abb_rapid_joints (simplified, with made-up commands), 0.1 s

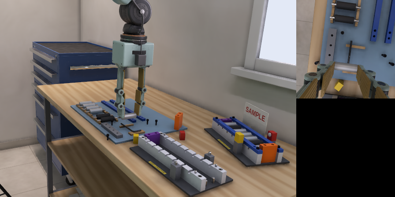R joints 6 60 81 1 39 84, 941 -93 99, 0 1 -100, 100 -1 0, 55. Torso joints 264. Base. Camera 421 -951 429, 55 79 -27, 83 -56 6
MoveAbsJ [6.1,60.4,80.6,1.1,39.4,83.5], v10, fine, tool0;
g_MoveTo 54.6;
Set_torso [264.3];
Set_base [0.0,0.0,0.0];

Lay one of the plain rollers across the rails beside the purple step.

MoveAbsJ [9.7,61.0,78.0,0.1,41.1,80.8], v400, fine, tool0;
g_MoveTo 43.9;
Set_base [0.0,0.1,0.0];
